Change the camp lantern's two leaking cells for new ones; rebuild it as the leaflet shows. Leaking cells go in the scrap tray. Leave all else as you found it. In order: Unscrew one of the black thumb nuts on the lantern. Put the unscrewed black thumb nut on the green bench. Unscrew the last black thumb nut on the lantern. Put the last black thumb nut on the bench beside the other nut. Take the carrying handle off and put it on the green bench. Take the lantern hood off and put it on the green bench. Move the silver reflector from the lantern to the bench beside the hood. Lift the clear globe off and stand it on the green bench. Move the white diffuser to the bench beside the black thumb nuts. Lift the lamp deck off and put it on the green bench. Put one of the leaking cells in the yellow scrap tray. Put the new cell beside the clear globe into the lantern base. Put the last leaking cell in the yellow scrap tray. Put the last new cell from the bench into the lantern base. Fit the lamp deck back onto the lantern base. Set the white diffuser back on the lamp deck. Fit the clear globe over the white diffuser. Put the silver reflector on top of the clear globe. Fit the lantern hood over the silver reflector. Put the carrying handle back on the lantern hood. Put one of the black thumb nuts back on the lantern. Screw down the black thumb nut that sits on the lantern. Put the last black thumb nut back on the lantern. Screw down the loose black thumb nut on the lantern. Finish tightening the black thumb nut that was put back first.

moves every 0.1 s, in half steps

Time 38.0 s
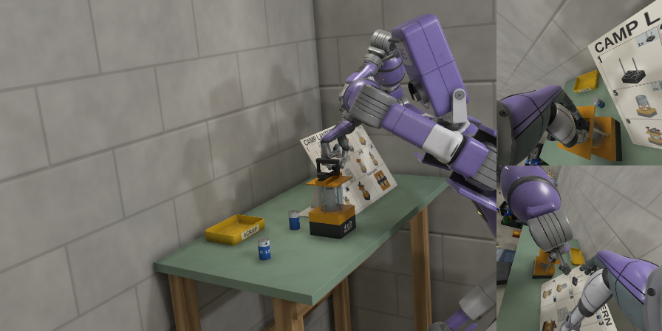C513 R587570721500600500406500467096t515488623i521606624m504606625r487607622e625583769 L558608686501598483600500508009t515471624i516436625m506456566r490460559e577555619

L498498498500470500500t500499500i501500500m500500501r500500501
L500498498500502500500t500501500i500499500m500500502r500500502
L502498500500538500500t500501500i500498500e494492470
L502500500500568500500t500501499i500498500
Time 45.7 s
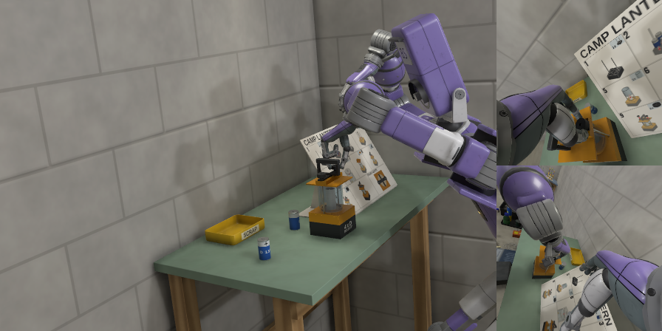C513 R587570721500600500406500467096t515488623i521606624m504606625r487607622e625582769 L558608685497599483598500481009t515471624i516436625m507457568r490460560e575555613

L498498500498428502500t502489497i501510497r500500498
L498498500500458500500t500496499i501503499m500500501r500500501
L498498498500490500500t499500500i501499500m500500502r500501502
L500498498500524500500t500501500i501498500r500500502
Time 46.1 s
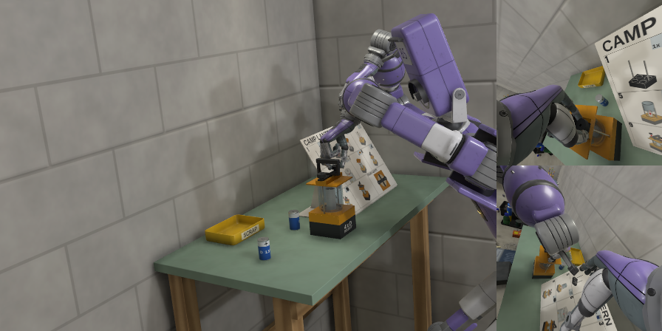C513 R587570721500600500406500467096t515488623i521606624m504606625r487607622e625582769 L558607685503598483599500514011t515472624i516435625m507457568r490460559e578555622

L502500500500556500500t500501500i500498500e488496452
L502500498500580500500t500502500i500498500
L504500499500596500500t500503500i500497500
L504502499500604500500t499503499e466534409
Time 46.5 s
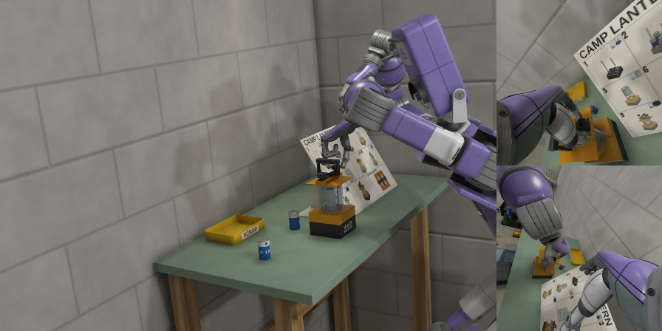C513 R587570721500600500406500467096t515488623i521606624m504606625r487607622e625583769 L558607685493598483592500462015t515474624i516432625m507457568r490460560e573556609

L502502498502606498500t500503500m500500501r500500501
L502502498502604498500i499499500m500500503r500500503
L502502498500602498500i499499500m500500504r500500504e477560436
L502500498500588500500m499500504r500500504
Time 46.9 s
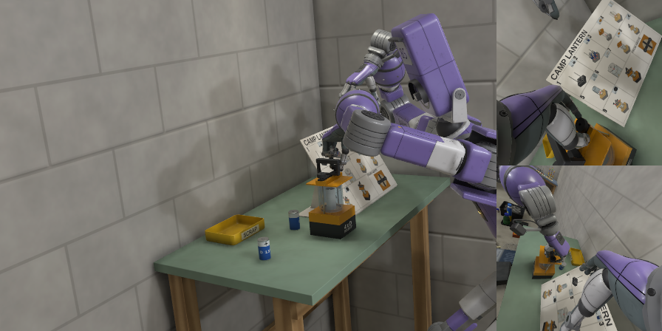C513 R587570721500600500406500467096t515488623i521606624m504606625r487607622e625583769 L559608685484598492539499408019t515477624i516430625m507457571r490460563e567567592

L500500498502572500500t500497500i499501500m499500503
L500500500502542498500t500491500i500507500
L500500500500510498500t500488500i500511500
L500500502500474498500t500494500i500507500
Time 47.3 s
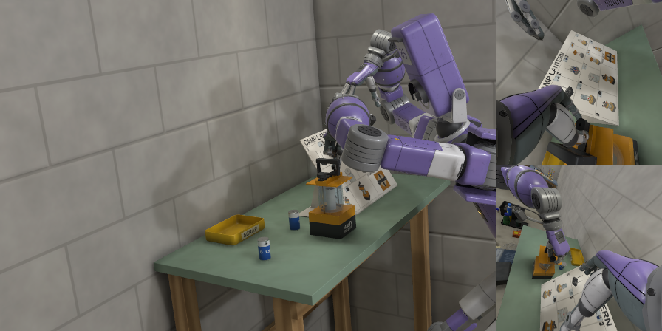C513 R587570721500600500406500467096t515488623i521606624m504606625r487607622e625583769 L559608685482598499507500400010t515471625i515434626m506457574r490460566e565574589

L500500502500444500500t501496498i501504498m500500499
L500500502500420500500t502490496i502508496m500500497r500500497e519440526
L498500502500406500500t502486496i502513496
L497498503500398500500t502488497i501512497m500500497r500500497
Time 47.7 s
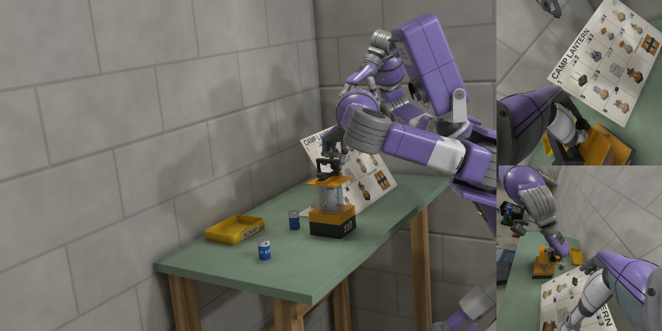C513 R587570721500600500406500467096t515488623i521606624m504606625r487607622e625582769 L559608685486599490558499418009t515470624i516435625m506457571r490460563e569564595

L497496503500396502500t502488497i501513497m500500497r500500497e531446584
L496498501500398502500m500500497
L496498499500400502500i501512496m500500497r500500497e534470589
L496498499500410502500
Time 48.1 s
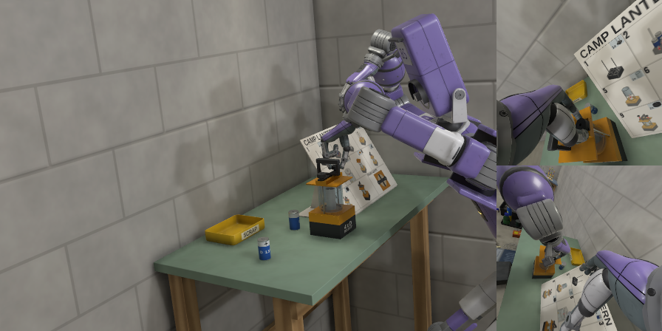C513 R587570721500600500406500467096t515488623i521606624m504606625r487607622e625583769 L558608685497599483598500481009t516471624i516436625m506457568r490460560e575555613

L498498500500428502500t501490497i501508497m500500498
L498498500500460500500t500496499i501503499m500500501r500500501
L498498500500486500500t500501500i500499500
Lt500501500i500499500
